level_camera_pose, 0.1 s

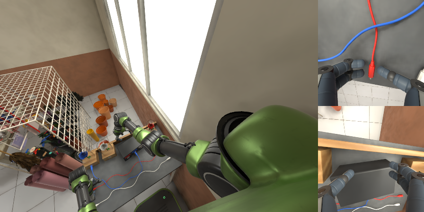R -289 843 455, 17 98 12, 72 -21 66, 78, tips 0 -47 144, 12 48 145, -12 48 145. L -461 957 103, -11 99 9, 48 14 -87, 24, tips 0 21 129, 12 -20 131, -12 -20 131. Base. Camera 1761, 0 72 70, 100 0 0
R428711364517598512572479566078t500500500i500500500m500500500 L385739276489599509548514413024t500500500i500500500m500500500 B500500500

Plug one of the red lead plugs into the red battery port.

R428711364517598512572479566122t500474502i500521502m500521502 L385742275489599508548512413024
